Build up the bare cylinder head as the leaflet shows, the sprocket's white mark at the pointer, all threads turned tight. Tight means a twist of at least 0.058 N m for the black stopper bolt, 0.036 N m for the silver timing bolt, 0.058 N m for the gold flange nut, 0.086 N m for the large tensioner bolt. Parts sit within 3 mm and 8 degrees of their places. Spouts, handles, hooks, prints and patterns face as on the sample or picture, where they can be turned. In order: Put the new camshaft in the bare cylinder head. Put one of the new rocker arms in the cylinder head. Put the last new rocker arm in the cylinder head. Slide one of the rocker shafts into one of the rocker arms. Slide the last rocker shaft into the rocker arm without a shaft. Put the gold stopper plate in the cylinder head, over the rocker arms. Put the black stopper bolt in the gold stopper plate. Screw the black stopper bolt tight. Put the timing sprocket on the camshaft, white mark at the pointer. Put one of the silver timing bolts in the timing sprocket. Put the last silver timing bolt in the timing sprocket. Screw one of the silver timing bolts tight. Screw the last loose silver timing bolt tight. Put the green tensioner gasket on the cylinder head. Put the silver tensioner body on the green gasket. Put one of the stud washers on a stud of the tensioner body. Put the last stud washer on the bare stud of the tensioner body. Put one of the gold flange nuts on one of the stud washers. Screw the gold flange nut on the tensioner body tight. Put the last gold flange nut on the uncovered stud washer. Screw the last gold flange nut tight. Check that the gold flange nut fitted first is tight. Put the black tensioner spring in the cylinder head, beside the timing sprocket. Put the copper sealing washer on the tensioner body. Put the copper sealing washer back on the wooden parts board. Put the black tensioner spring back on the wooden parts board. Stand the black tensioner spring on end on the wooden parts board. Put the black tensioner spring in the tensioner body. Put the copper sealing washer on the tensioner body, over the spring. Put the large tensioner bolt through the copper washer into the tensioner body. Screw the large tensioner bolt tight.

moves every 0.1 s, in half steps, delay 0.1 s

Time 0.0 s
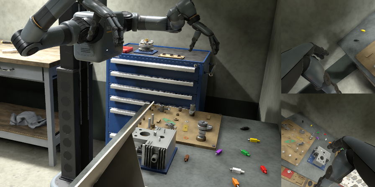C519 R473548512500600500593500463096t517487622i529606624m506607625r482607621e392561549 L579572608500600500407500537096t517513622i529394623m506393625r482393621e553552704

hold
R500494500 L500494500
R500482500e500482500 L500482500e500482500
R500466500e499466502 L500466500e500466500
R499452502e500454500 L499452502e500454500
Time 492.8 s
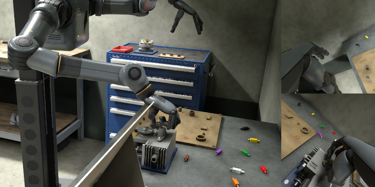C519 R528618480505600498599495489004t517531607i525560609m506544571r487540564e412559487 L555548595500600500400500509096t517513622i529394623m506393625r482393621e502529680

R502498497504430501500
R503498500501430498500i500498500
R503500502501450498500t500503500i500501499
Rt501501499i500497498
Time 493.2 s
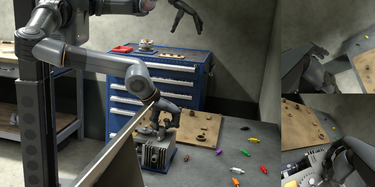C519 R528618480504600503592495538000t517535608i525558609m506544575r487540567e419551484 L555548596500600500400500509096t517513622i529394623m506393625r482393621e502528680

Rt501503498i500495498m500500497r500501498
Rr500500497
R500500500500502500500t501504498i500494498m500500497r500500497
R498500499500504500500t501505498m500500497r500500497
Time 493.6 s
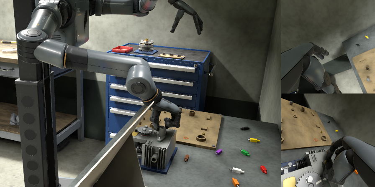C519 R528618481504600504591495541000t517535607i525557608m506544572r487540564e421552485 L555548596500600500400500509096t517513622i529394623m506393625r482393621e502528680

R497502498499528502500t501507497i499494497m500500497r500500497
R497502498499556502500i499493497m500500497r500500497e467494499
R496502499500572500500t501508496i499492496m500500497e459520506
R497502500497574498500t502509496m500500497r500501498
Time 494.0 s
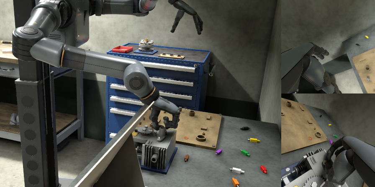C519 R528618480504600502599496515000t516535607i525556609m506544568r487540561e417550484 L555548596500600500400500509096t517513622i529394623m506393625r482393621e502528680

R497504500492572497500e475564524
R497504500487578498500t502510496i499490495m500501498r500501498
R497504500481590499500
R497504500479600502500
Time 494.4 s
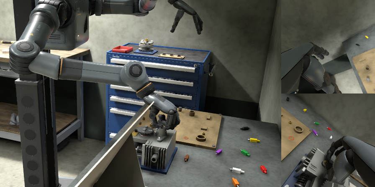C519 R527618480504600493592494461000t516535608i525556609m506544565r487542558e412562489 L555548596500600500400500509096t517513622i529394623m506393625r482393621e502528680

R498504499481606506500t502510495i499490494m500500498r500501498
R500504497485608507500e610554553
R500504497491606506500
R500502497496594502500t502507497i499494496
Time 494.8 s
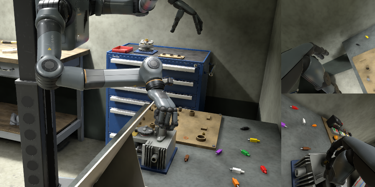C519 R527617480490598483539488409000t515534608i525555609m506545563r486542556e428578499 L555548596500600500400500509096t517513622i529394623m506393625r482393621e502528680

R500502497499554502500t501502500i500499500m500500501r500500501
R500500497t501500500i500502501
Rt501499500i500503501
R500500497500486500500t501498500i500504501
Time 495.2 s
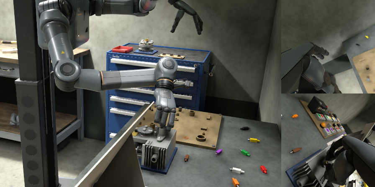C519 R526617481483598487508488401000t515533608i525556609m506545564r486543557e442581507 L555548596500600500400500509096t517513622i529394623m506393625r482393621e502528680

R501500498500446500500t501498499i500504500
R501500498501412498500t501498500e404470442
R498500499506396495500
R498500499515394493500t501499500
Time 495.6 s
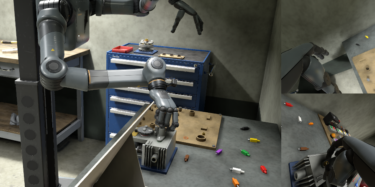C519 R527617480491598481549488414005t516531608i525560609m506545564r486543557e431578500 L555549596500600500400500509096t517513622i529394623m506393625r482393621e502528680

R500500500522394493500t501501500i500501500m500499503r500499503
R502498501522400493500m500500506r500498506e439414452
R503496502518412495500m500500506r500498506
R504496501513424499500m500500506r500499505
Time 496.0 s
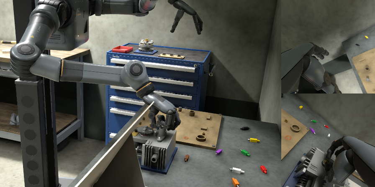C519 R527618480504600494595494470005t517531608i525561609m506544569r487541562e413564490 L555548595500600500400500509096t517513622i529394623m506393625r482393621e502528680

R504496498510438500500m500500505r500500504
R502496497507464500500
R501496498
hold
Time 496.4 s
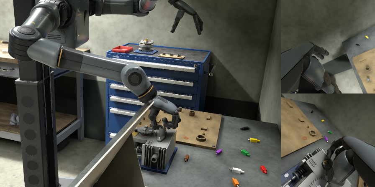C519 R528618480505600502600495505004t517531608i525561609m506544574r487540566e415550484 L555548595500600500400500509096t517513622i529394623m506393625r482393621e502528680

hold
R500502500500470500500t501503500i500496500e513498499
R501504498500440500500t501505500i500495500
R504500501501436498500i499495500
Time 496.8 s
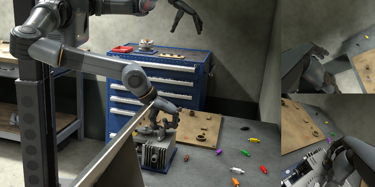C519 R528618480504600502598496520002t517533608i525559609m506544575r487541567e416550484 L555548596500600500400500509096t517513622i529394623m506393625r482393621e502528680

R503500502501462498500t500504500i500500499
Rt500499499i500499499
R499500502t500503498i500496498m500500499r500500499
R500500500499510502500t500502498m500500497r500500497
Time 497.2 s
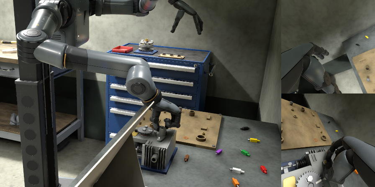C519 R528618481504600504591494542000t518535608i525557609m506544574r487541566e421552485 L555548595500600500400500509096t517513622i529394623m506393625r482393621e502528680

R498502499499538502500
R497504498500562500500m500500497r500500497e461498500
R496504499498572499500t501504499e458524507
R496504502495572497500i500496498m500500498r500501498
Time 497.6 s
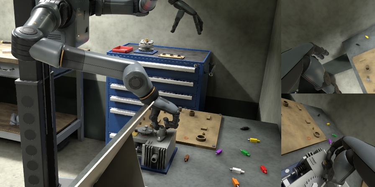C519 R528618480504600502599495512000t517535607i525556609m506544571r487541563e417550484 L555548596500600500400500509096t517513622i529394623m506393625r482393621e502528680

R498504503491570496500
R498504503487576498500t501505498i499494497m500500497r500501498
R499504502482590502500
R499504502478602504500t501507497i499493496m500500497r500500498
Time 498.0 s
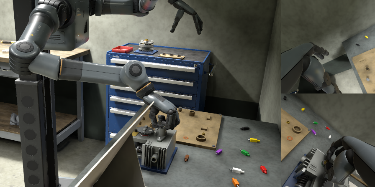C519 R527618480504600492591493458000t517535607i525556609m506544568r487542561e412563489 L555548595500600500400500509096t517513622i529394623m506393625r482393621e502529680

R500504500480608508500
R501502498485606507500
R501502498492606504500t502509496i499492496m500500498r500501498
R501502498496586502500t502506498i500496498m500500499r500500499
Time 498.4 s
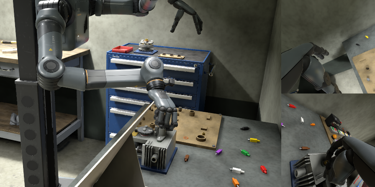C519 R526617480489598482537488408000t516534607i525555608m506544566r487542559e430578500 L555548596500600500400500509096t517513622i529394623m506393625r482393621e502529680

R501500498499546502500t501501500i500501500m500500501r500500501
Rt501500500i500502500
R500500497t501499500i500503500m500500501r500500501
R500500497500480500500t501498499i500503500e478490482
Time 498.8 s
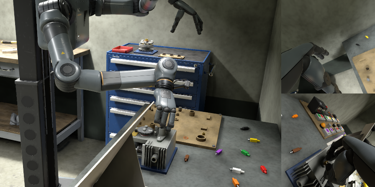C519 R526617480483598486508487401000t515533608i525556608m506544566r487542560e442582507 L555548596500600500400500509096t517513622i529394623m506393625r482393621e502529680

R501500498500438500500i500503500
R500500500503406500500
R498500499509396494500t501499500
R498500499516394492500e391438443
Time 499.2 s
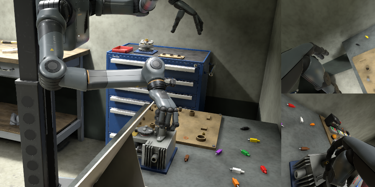C519 R527618480491598481553488416004t516532607i525559608m506544566r487542560e430578500 L555549596500600500400500509096t517513622i529394623m506393625r482393621e502528680

R500500500522392493500
R502498501522400496500t500501500i500501500m500500503r500499503
R504496501518416498500m500500505r500499505
R504496501513428499500t500501501m500500506r500499505
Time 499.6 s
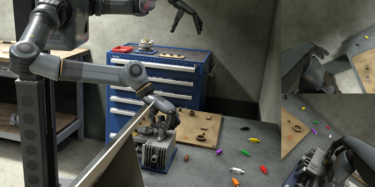C519 R527618480504600495596494473004t517531607i525560608m506544568r487541561e412563489 L555548595500600500400500509096t517513622i529394623m506393625r482393621e502529680

R504496498510432500500t500504501i499496501m500500506r500499504
R502498497507432500500t500505500
R502498497503430500500i499495500
R502500501501440498500t500499500i500499499
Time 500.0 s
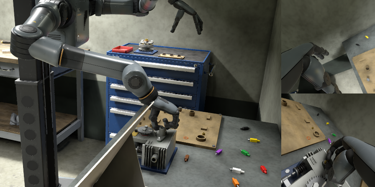C519 R528618480504600503597495523000t517535608i525558610m506544575r487540566e416549484 L555548596500600500400500509096t517513622i529394623m506393625r482393621e502529680

Rt501501499i500496497m500500499
Rt501506497i499493496m500500497r500500497
R500500500t501504498i500495498
Rt501505498m500500497r500500497
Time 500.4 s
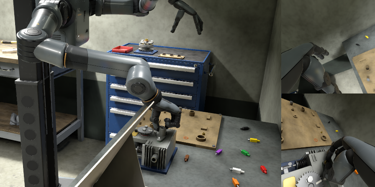C519 R528618481504600504591495542000t517535607i525557609m506544573r487540565e421551484 L555548596500600500400500509096t517513622i529394623m506393625r482393621e502529680

R500500500500502500500i500494497m500500497r500500497
R498500499500516500500m500500497r500500497
R497502498499544502500m500500497r500500497e473486496
R497502498502566501500t501506497m500500497r500500497e463502501
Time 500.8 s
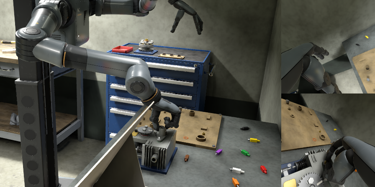C519 R528618480504600503594495533000t517535607i525556609m506544569r487540561e420551484 L555548596500600500400500509096t517513622i529394623m506393625r482393621e502528680

R496502499498572499500t501507497i499493496m500500497e461530510
R496502502492570497500i499492496m500500497r500501498
R498502503490570497500t502509496m500500497
R498502503487578498500i499491495r500501499
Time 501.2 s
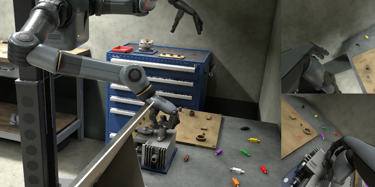C519 R528618480505600497598495483000t517535607i525556609m506544565r487541558e413555486 L555548595500600500400500509096t517513622i529394623m506393625r482393621e502528680

R497502500480594501500m500501498r500501499
R500502500478604504500r500501499
R501502498480606508500
R501502498487606508500
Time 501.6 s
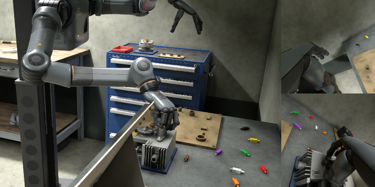C519 R527618480497598483565489425000t517535607i525556609m506545563r487542557e419572494 L555548596500600500400500509096t517513622i529394623m506393625r482393621e502528680

R500502497494606505500r500501500e617536560
R500502497499580502500t501505498i500496498
R500500497499538502500t501500500i500501500r500499500
Rt501499500i500502500r500499500
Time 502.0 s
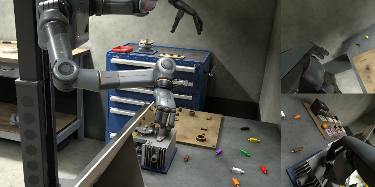C519 R526617481483598486509487401000t515534608i525555609m506545563r486543557e440581505 L555549596500600500400500509096t517513622i529394623m506393625r482393621e502529680

R500498497500498500500t501499500i500503501
R501500498500470500500t501498499i500504500
R501500498500430500500
R498500499504404498500i500502500e395464441
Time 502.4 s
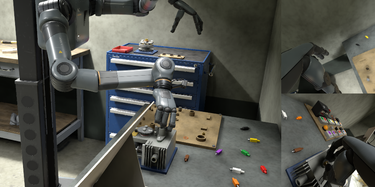C519 R527617480485598483523487404004t516531607i525558609m506545563r487542557e439581505 L555549596500600500400500509096t517513622i529394623m506393625r482393621e502528680

R498500499512396494500t501499500
R499500502517394493500t500501500i500501500m500499504r500499504
R502500501522392493500i500501500m500500506r500499505e418420450
R503498502521402495500m500500506r500499507
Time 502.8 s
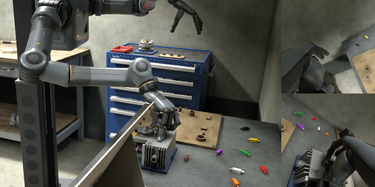C519 R527618480501599487583492445005t517531607i525560609m506545565r487541559e418571493 L555548595500600500400500509096t517513622i529394623m506393625r482393621e502528680

R504496501517420497500m500500506r500500506
R504498498514432500500m500499505r500500504
R502496497510448500500m500499504r500500502
R501496498506474499500
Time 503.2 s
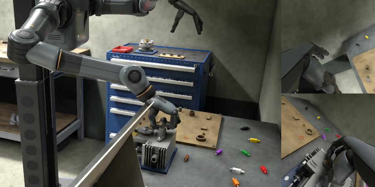C519 R528618480505600500600495499004t517532607i525560609m506544573r487541566e413553485 L555548595500600500400500509096t517513622i529394623m506393625r482393621e502529680

Rr500500501
R500498500m500500501
hold
hold
